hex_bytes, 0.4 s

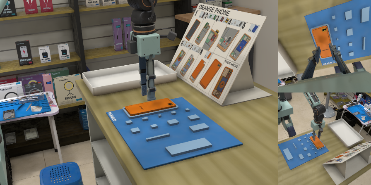R 1 398 1025, 0 100 0, 33 0 -94, 37. Camera 467, -2 36 93, 100 7 0

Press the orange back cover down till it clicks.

6528D253A80580F7FE6AA
